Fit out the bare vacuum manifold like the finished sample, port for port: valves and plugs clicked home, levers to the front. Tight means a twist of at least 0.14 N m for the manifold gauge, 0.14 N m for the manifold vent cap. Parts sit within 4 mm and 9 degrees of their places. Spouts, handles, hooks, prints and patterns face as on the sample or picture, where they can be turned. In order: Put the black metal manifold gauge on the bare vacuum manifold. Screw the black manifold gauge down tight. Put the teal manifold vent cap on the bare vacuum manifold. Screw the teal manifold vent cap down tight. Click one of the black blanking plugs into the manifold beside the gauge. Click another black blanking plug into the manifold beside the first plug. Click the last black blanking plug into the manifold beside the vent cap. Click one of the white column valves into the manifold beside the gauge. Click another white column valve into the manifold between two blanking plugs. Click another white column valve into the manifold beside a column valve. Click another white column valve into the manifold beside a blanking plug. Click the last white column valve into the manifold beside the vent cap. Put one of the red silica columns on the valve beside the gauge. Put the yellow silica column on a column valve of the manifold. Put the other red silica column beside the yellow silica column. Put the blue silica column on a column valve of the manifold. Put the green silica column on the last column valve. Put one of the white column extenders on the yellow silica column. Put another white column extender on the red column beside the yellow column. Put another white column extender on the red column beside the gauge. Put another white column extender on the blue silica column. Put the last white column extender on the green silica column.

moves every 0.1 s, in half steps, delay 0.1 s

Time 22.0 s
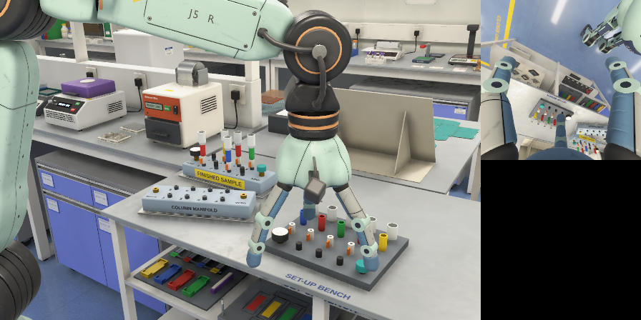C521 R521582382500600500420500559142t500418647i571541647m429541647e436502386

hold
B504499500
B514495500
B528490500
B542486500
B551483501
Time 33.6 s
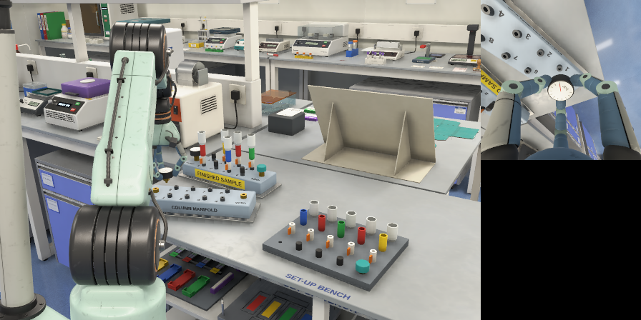C521 R440628557500600500400500501035t500475646i522512646m477513646e450535476

R447510536500492500500
R469514522
R488514511
hold
R500502500
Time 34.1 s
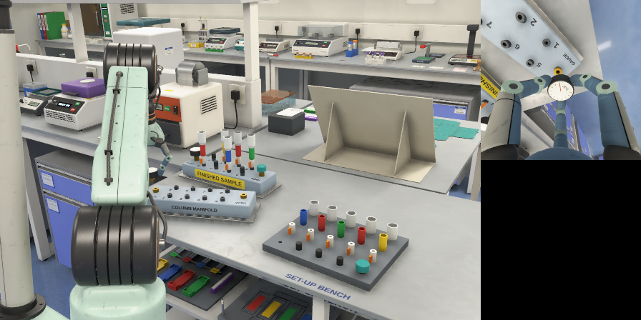C521 R432631563500600500400500498035t500475646i522512646m477513646e446542481

hold
hold
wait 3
R504504499i475486486m525484485
R509506498
R511510498
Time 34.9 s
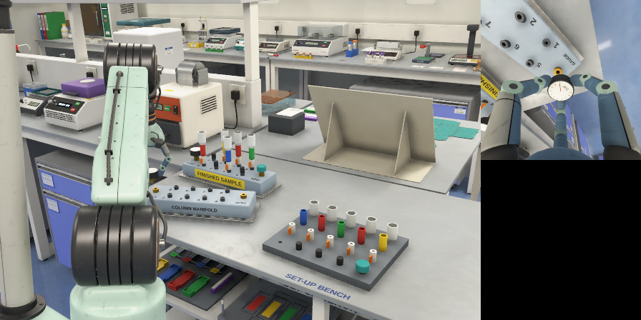C521 R433632562500600500400500498035t500475646i522512646m477513646e446542481

R510510499
R506514500
R501516499
R500516500
R500512500
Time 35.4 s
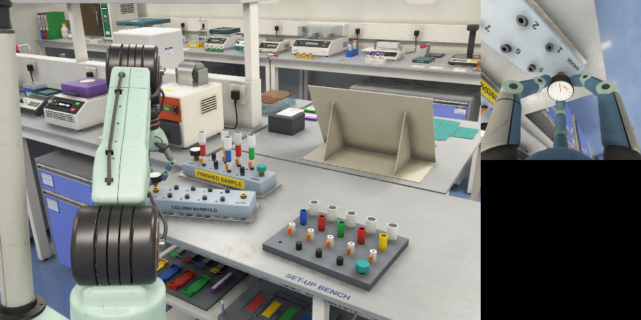C521 R434636562500600500400500498035t500475646i521513646m477513646e447543482

R500510500
R500508500
hold
R500504500
hold
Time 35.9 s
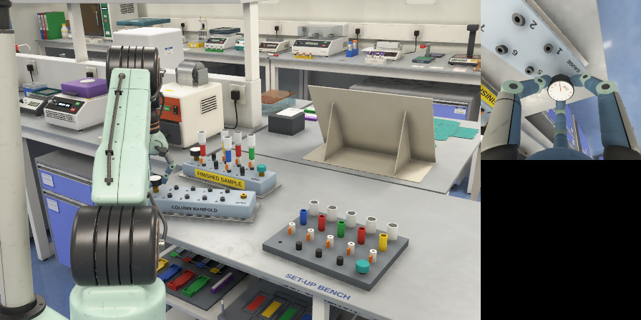C521 R434637562500600500400500498035t500475646i522513646m477513646e447543482

hold
R500502500500516500500
R500502500500536500500
R500502500500558500500
R501502501499578501500
R501502501499594501500
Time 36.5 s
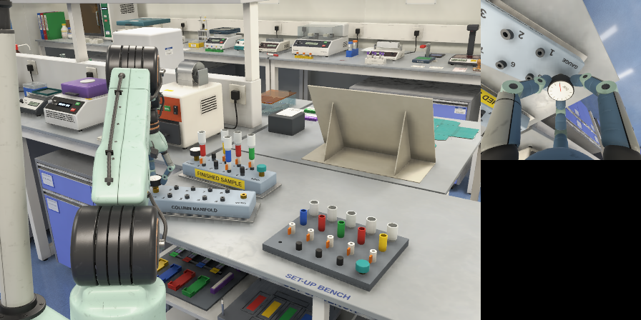C521 R434637562500600500408500538035t500475646i522512646m477513646e447543482

R500502500500602500500
R500502500500604500500
R501502501499606501500
R503502500499608501500
R503502500500606500500
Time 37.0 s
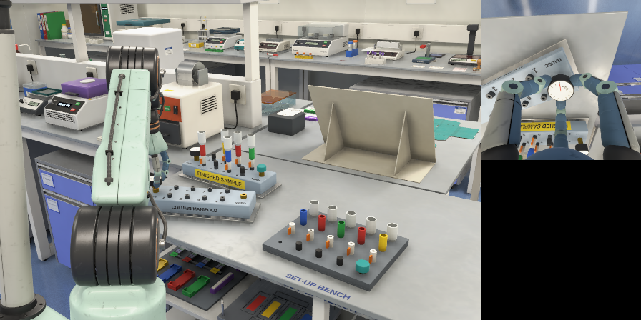C521 R434637562500600500480500598035t500475646i522512646m478513646e447544482

R501502499500608500500
R501502499500606500500
R501502499500608500500
R501502499500608500500
R501502499500606500500
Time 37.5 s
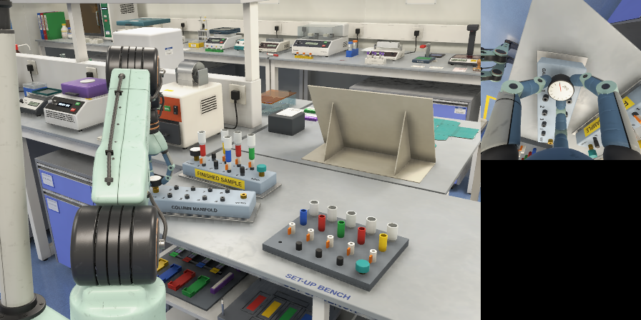C521 R434637562500600500572500569035t500475646i522512646m478513646e447544482

R501502499500606500500
R501502499499606501500
R501502499499606501500
R501502499500606500500
R501502499500604500500
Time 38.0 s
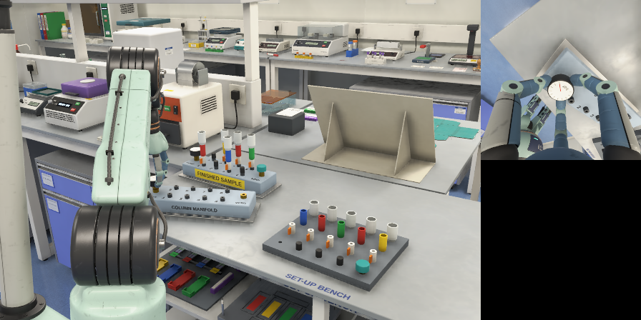C521 R434638562500600500597500476035t500475646i522512646m478513646e447544482

R501502499500606500500
R501502499500604500500
R500502497500584500500
R499502499499564501500
R500502500499534501500
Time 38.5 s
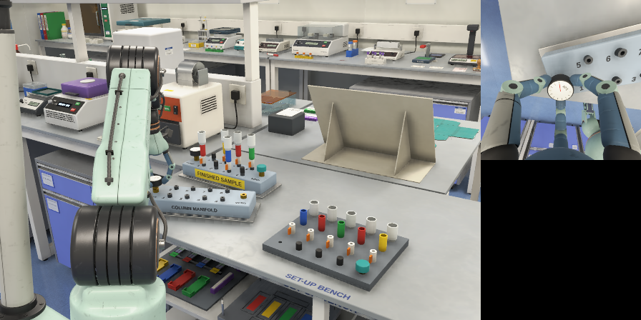C521 R434638562500600500547500412035t500475646i522512646m478513646e447543482

hold
hold
R499500499t500516493i481490490m519487490
R499500499500496500500t500505498i493496497m507495497
R500500500500488500500t500499500i501500500m499501500
R500500500500478500500t500497500i503501500m498502500
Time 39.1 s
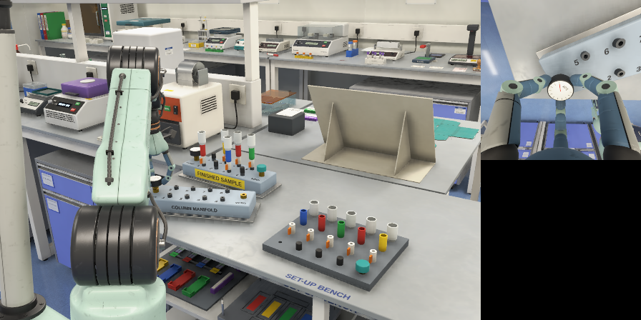C521 R434638562500600500545500411036t500473646i522512646m477513646e447543482

R500500500500458500500t500497500i503502500m497502500
R499500499500436500500
R500500500501414499500i502501500m499501500
R500500500501400499500t500499500i502501500m499501500
R500500500500392500500t500498500i502501500
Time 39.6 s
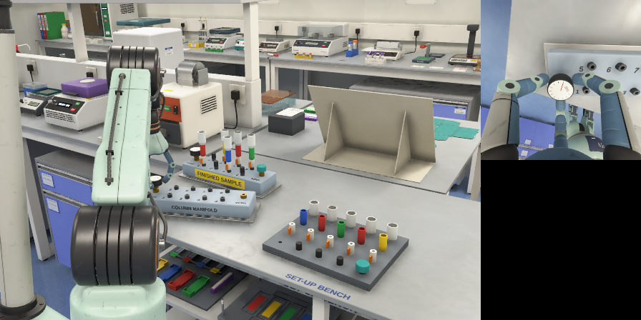C521 R434638562500600500591500458044t500470646i526514646m474515646e447543482

R500500500500390500500
R500500500500392500500i501501500
R500500500500392500500m499501501
R500500500501392499500
R500500500501392499500
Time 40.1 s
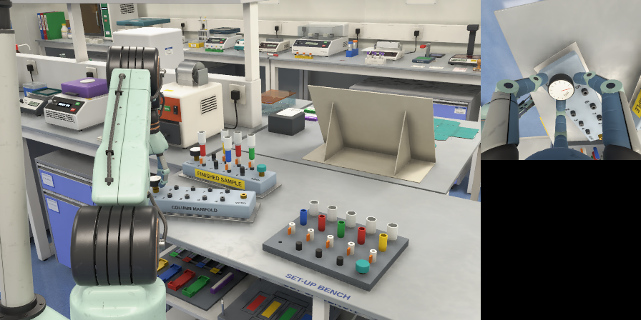C521 R434638562500600500588500547047t500468646i528515646m472516646e447543482

R500500500500390500500
R501500501500390500500
R501500501500390500500
R500500500500390500500
R499500499500390500500
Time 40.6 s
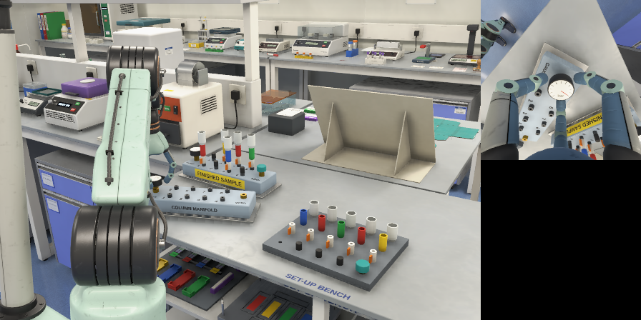C521 R434637562500600500505500600048t500468646i528516646m472516647e447544482

R500500500500394500500
R500500500501390499500
R500500500501390499500
R500500500500394500500
R500500500500392500500
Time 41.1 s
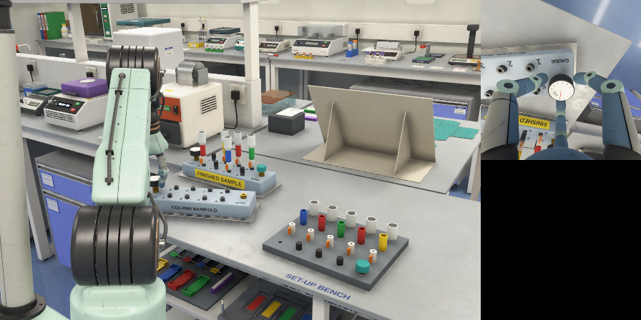C521 R434637562500600500418500557048t500468646i528516646m472516647e447543482

R500500500500392500500
R500500500501392499500
R500500500501392499500
R500500500500396500500
R500500500500412500500
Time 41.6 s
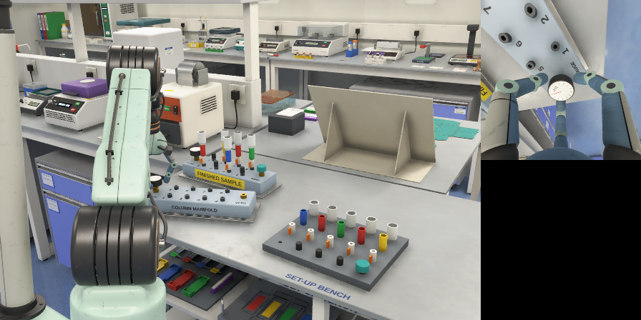C521 R434637562500600500408500460048t500468646i528516646m472516647e447544482

R500500500500438500500
R500500500500466500500
hold
R500500500
hold
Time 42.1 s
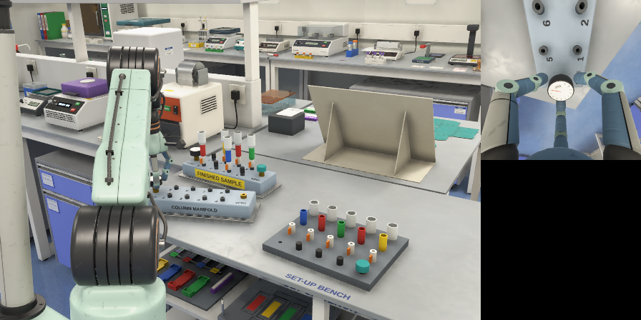C521 R434638562500600500431500428048t500468646i528516646m472516647e447544482

Rt500504501i496498501m505497500
hold
Rt500504500i496498500m505497499
Rt500506500i495497500m505497500
Rt500506500i495497500m501499500
Rt500504498i495497498m505497498
Rt500511495i486492493m515491493
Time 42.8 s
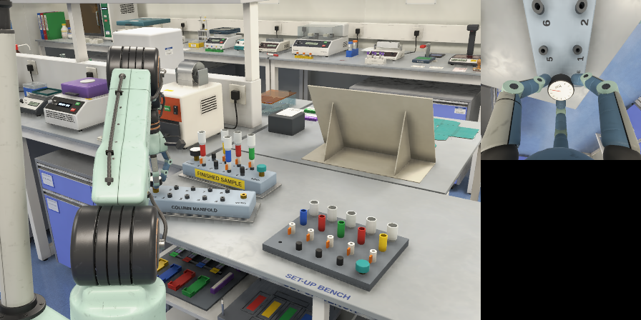C521 R434637562500600500431500428037t500474647i523513647m476514647e447544482

Rt500516493i480489489m521488489
R500500500500502500500
R500500500500514500500i481490491
R500502500500532500500
R500502500500558500500
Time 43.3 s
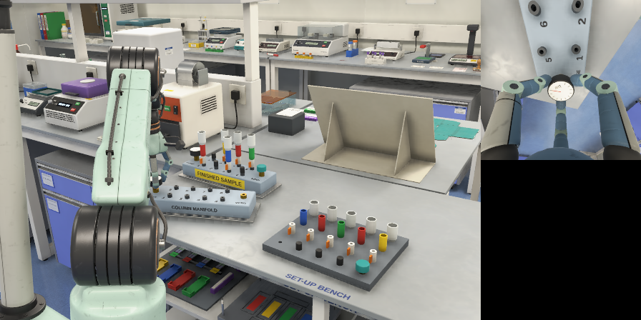C521 R434638562500600500423500436035t500475646i522512646m477513646e447544482

R500500500500580500500
R500500500500592500500t500517493i479489489m522487489
R500502500500600500500t500519491i476487487m524485487
R500500500499606501500t500521490i474486485m526484485
R500500500499606501500
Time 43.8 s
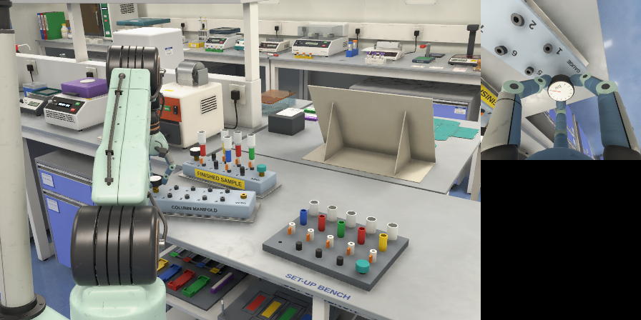C521 R434638562500600500402500518035t500475646i522512646m477513646e447543482

R500500500500606500500
R500500500500606500500
R500500500499606501500
R501500501499606501500
R501500501500606500500
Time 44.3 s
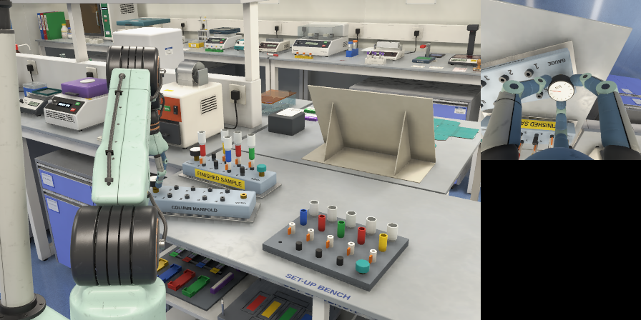C521 R434638562500600500462500593035t500475646i522512646m478514646e447544482

R500500500500606500500
R500500500500608500500
R501500501499608501500
R503500500499606501500
R501500499500606500500i473487485m526483485
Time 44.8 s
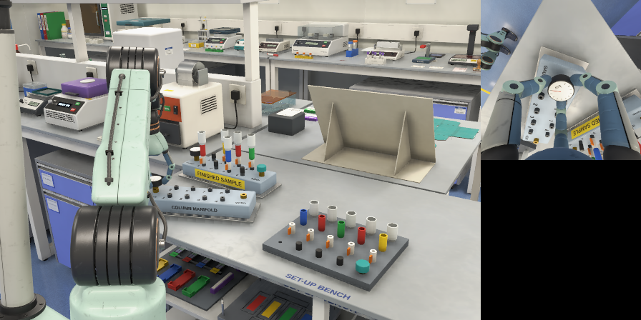C521 R434638562500600500558500581035t500475646i523512646m478514646e447544482

R501500499500606500500
R501500499500606500500
R501500499500604500500
R501500499500606500500
R501500499499606501500
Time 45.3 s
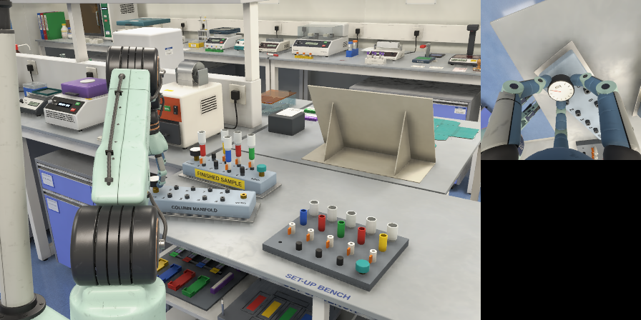C521 R434638562500600500600500496035t500475646i522512646m478513646e447544482

R501500499499606501500
R501500499500606500500
R501500499500602500500
R501498499500586500500
R501498499500562500500
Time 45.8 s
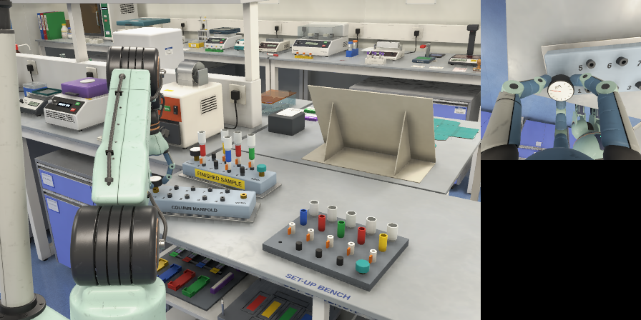C521 R434638562500600500556500417035t500475646i522512646m478513646e447544482

R500500497500534500500
hold
R501498499500502500500
hold
hold
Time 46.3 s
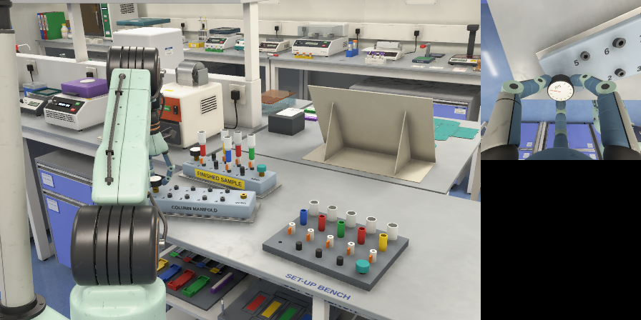C521 R434638562500600500542500409035t500475646i522512646m477513646e447544482

R499498499500498500500t500516493i479491490m520488490
R499498499500494500500t500506498i493497497m507496497
R500498497500488500500t500499500i501500500m499500500
R501498499500478500500t500497500i503501500m498502500
R500500500500458500500t500496500i504502500m497503500
R500500500500436500500
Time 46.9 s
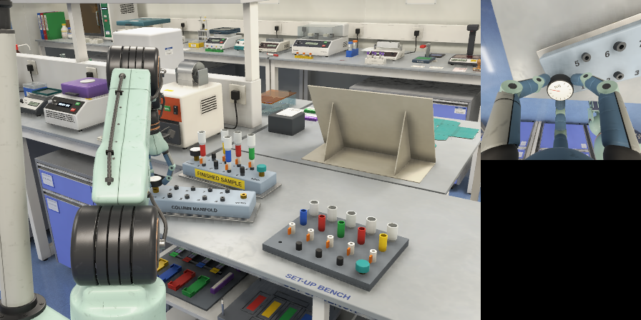C521 R435638562500600500554500416040t500471647i524513646m475514646e447544482

R500500500500412500500m498501500
R500500500500396500500t500499500i501501500
R500500500500394500500i501501500m499500500
R500500500500392500500t500499500i501501500
R500500500501392501500
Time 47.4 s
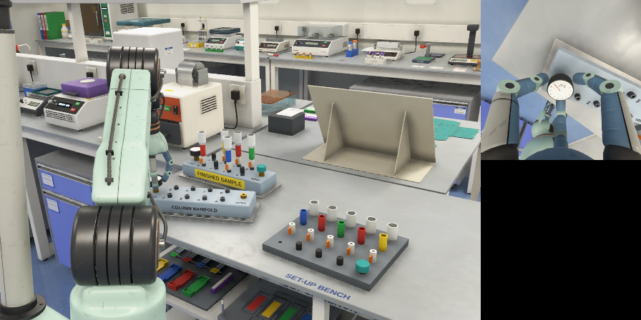C521 R434638562500600499599500487046t500469647i527515646m473515646e447544482

R500500500501390501500
R500500500501390499500
R500500500501390499500
R500500500500388500500
R500500500500392500500
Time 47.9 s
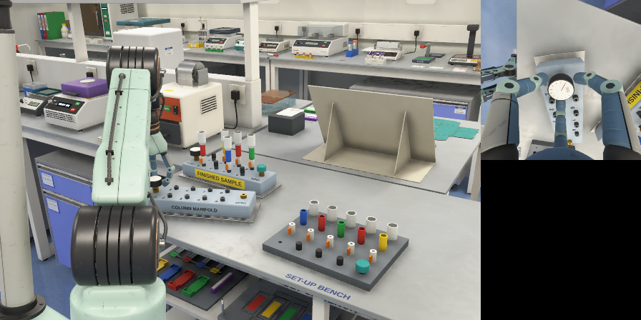C521 R434638562500600500561500579047t500468647i528516646m473516647e447543482

R500500500500392500500
R500500500501392499500
R500500500501392499500
R500500500500392500500
R500500500500392500500
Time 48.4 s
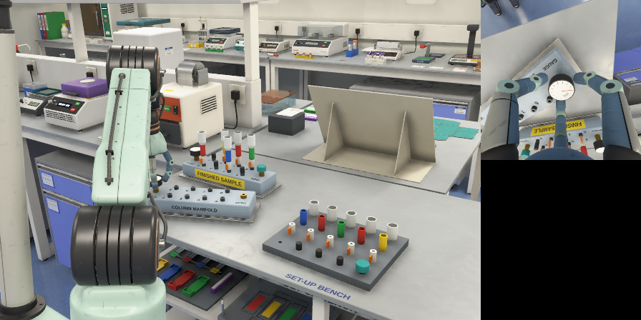C521 R434638562500600500464500593047t500468647i528516646m473516647e447543482

R500500500500390500500
R500500500501390499500
R500500500501392499500
R500500500500390500500
R500500500500392500500
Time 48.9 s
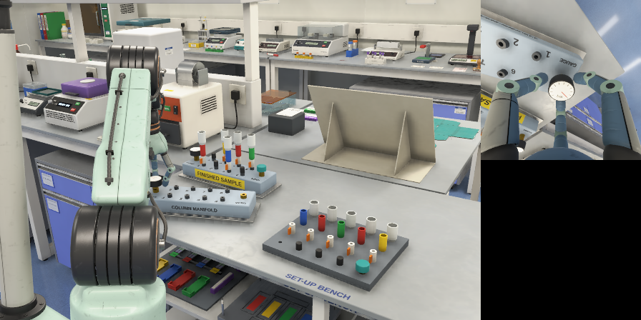C521 R434638562500600500401500517047t500468647i528516646m473516647e447543482

R500500500501392499500
R500500500501392499500
R500500500500412500500
R500500500500436500500
R500500500500466500500
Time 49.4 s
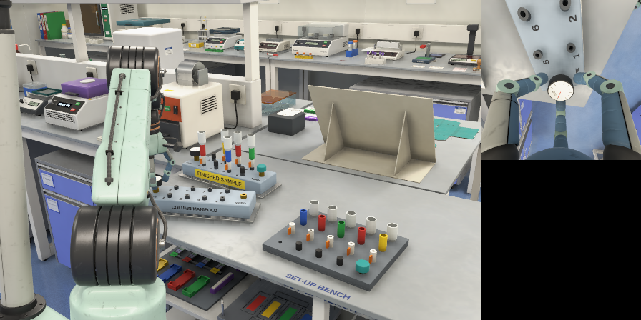C521 R435638562500600500427500432047t500468647i528516646m473516647e447544482

hold
hold
Rt500505500i496498500m504498500
hold
Rt500505500i496498500m504498500
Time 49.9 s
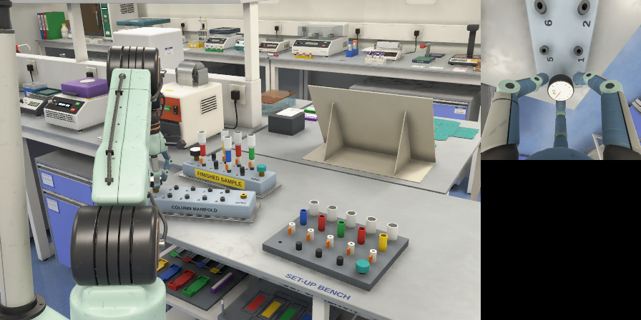C521 R435638562500600500433500426041t500472647i525514647m475514647e447544482

Rt500505500i496498500m504498500
Rt500501500i496498500m500501500
Rt500502499i499499499m502499499
Rt500510496i489494495m512493495
Rt500517493i482489491m520488490
R500500500500502500500i481489491m520488490
R499500499500514500500
R499502499500532500500
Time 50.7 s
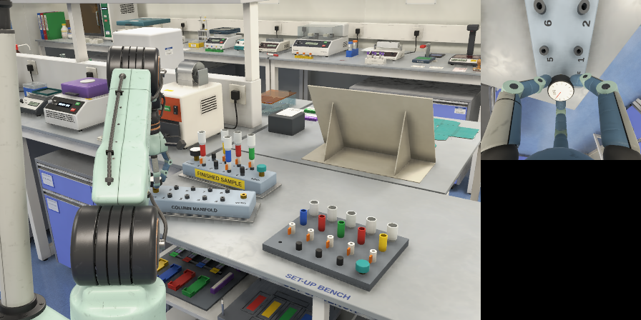C521 R434638562500600500428500431035t500475646i522512646m477513646e447544482

R500502500500558500500i482491491
R500502500500580500500t500518492i479489489m521487489
R500502500500594500500t500520491i477488487m524485487
R500502500499604501500t500517493i480489490m521487490
R500500500499606501500t500519491i477488488m524485487
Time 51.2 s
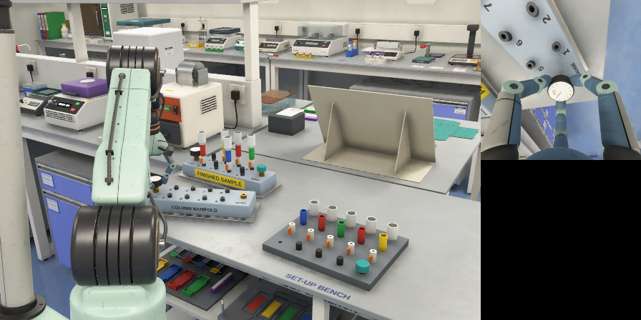C521 R434638562500600500400500495035t500475646i522512646m477514646e447543482

R500500500500608500500t500521490i475486486m526484485
R500500500500608500500
R501500501499606501500
R501500501499606501500
R501500501500608500500
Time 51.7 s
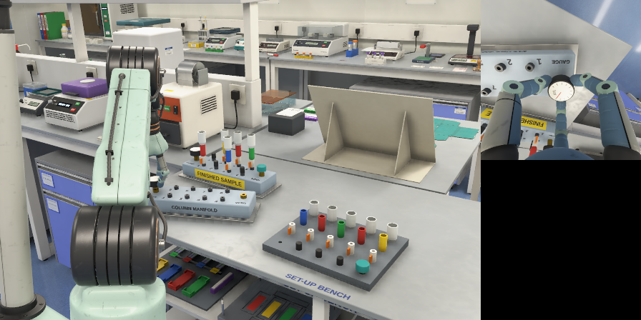C521 R434638562500600500443500582035t500475646i522512646m478514646e447544482

R501500501500608500500
R501500501500606500500
R501500501499608501500i474487486m525483486
R503500500499608501500
R503500500500606500500
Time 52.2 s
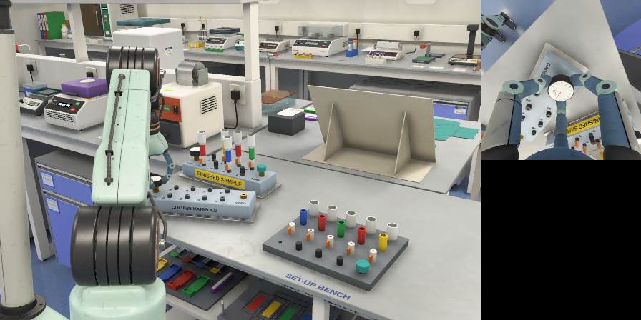C521 R434638562500600500539500592035t500475646i522512646m478514646e447544482

R501500499500606500500
R501500499500606500500
R503500500500606500500
R501500499499606501500
R501500499499608501500
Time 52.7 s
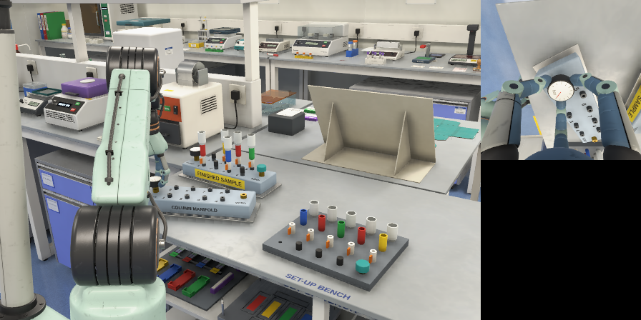C521 R434638562500600500599500517035t500475646i522512646m478513646e447544482

R501500499500608500500i473488485
R501500499500606500500
R501500499500608500500
R501500499500604500500
R500500497500586500500
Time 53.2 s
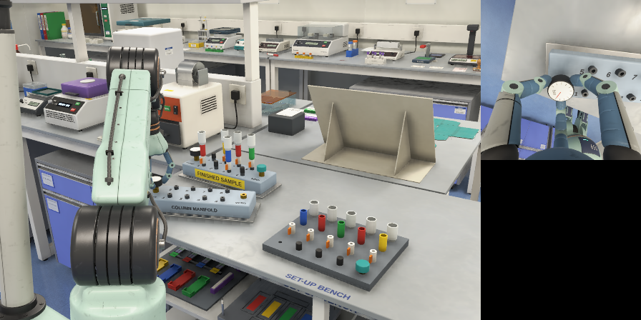C521 R434638562500600500567500426035t500475646i522512646m477513646e447544482

R500500497499564501500
R500500497500532500500
R500500497500512500500m525483486
hold
hold
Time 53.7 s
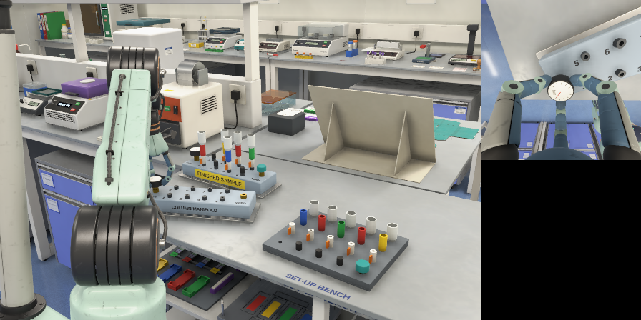C521 R434638562500600500542500409035t500475646i522512646m477513646e447544482

R500498497500496500500t500516493i480491490m519487490
R499498499500494500500t500506498i493497497m507495497
R499498499500488500500t500499500i501500500m499501500
R499498499500478500500t500497500i503501500m498502500
R499500499500456500500t500496500i503502500m497502500
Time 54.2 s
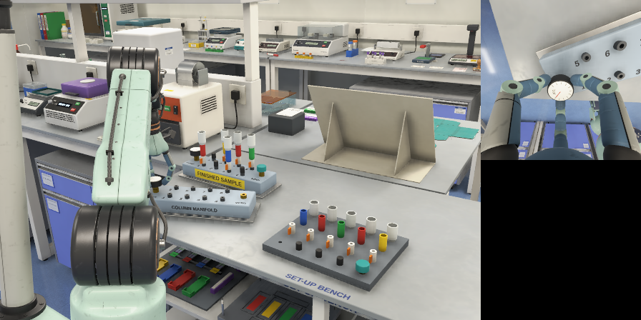C521 R434638562500600500550500413039t500472647i524513646m475514646e447544482

R500500500500434500500
R500500500500412500500
R500500500501396499500i501501500
R500500500501390499500t500499500i502501500
R500500500500390500500m499501500
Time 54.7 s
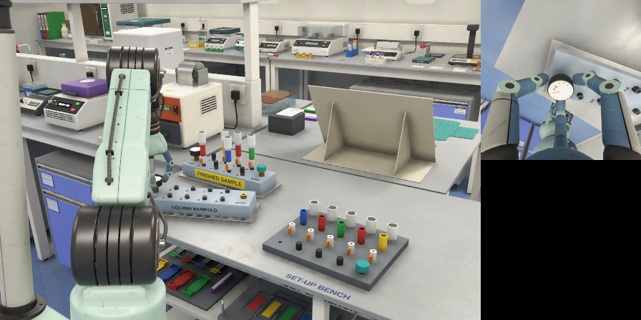C521 R434638562501600500598499479045t500469646i526515646m473515646e447544482

R500500500500390500500
R501500499500390500500
R500500500500390500500
R500500500500392500500
R500500500500390500500
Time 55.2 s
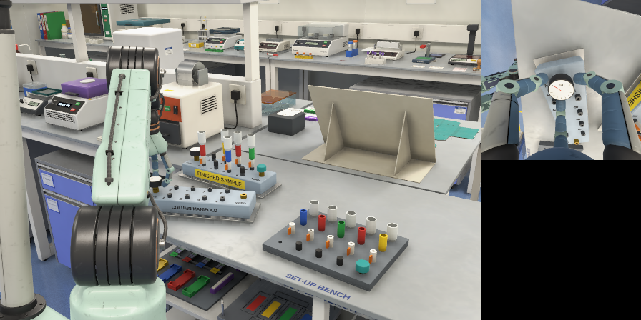C521 R434638562500600500568500573047t500469647i527516646m472516646e447544482

R500500500500390500500
R500500500500388500500
R500500500500388500500
R500500500500392500500
R500500500501392499500
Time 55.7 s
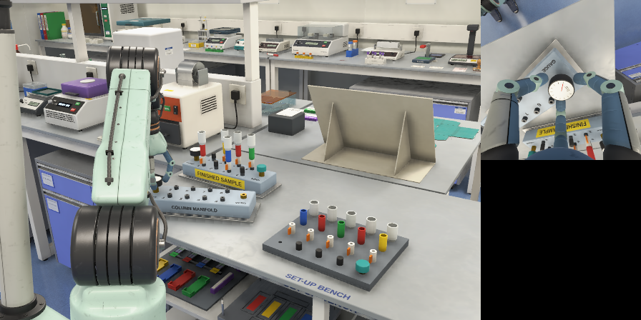C521 R434638562500600500472500596047t500469647i527516646m472516646e447544482

R500500500501390499500
R500500500500388500500
R501500501500390500500
R501500501500390500500
R500500500500390500500
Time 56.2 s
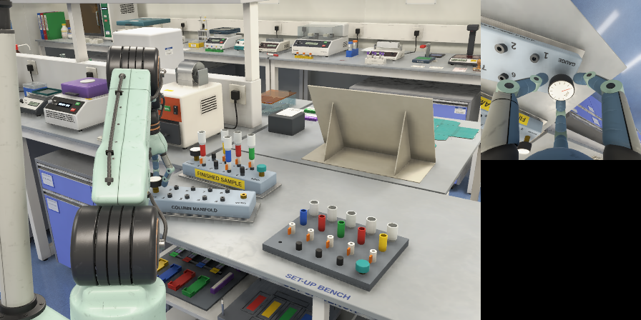C521 R435638562500600500403500524047t500469647i527516646m472516646e447544482

R499500499501390499500
R499500499501390499500
R500500500500392500500
R501500501500412500500
R500500500500436500500
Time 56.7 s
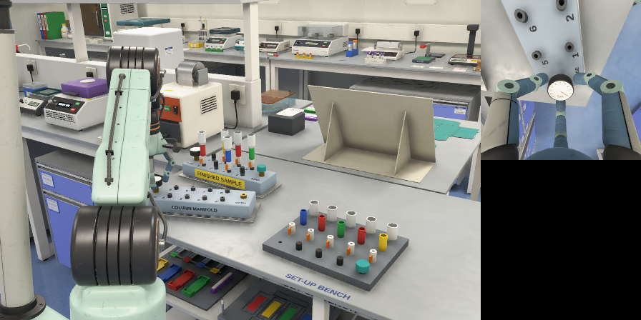C521 R435638562500600500426500433047t500469647i527516646m472516646e447544482

R499500499500466500500
hold
hold
R501500501500500500500
hold
R500500500
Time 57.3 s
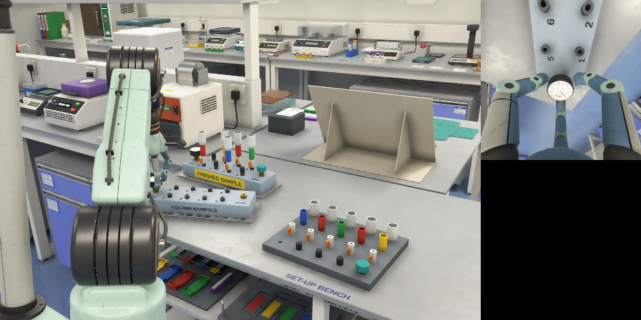C521 R434638562500600500437500422047t500469647i527516646m472516646e447544482

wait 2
Rt500505500i497498500m504498500
hold
Rt500505500
Rt500501500i497498500m504498500
Rt500499500i497498501m504498500
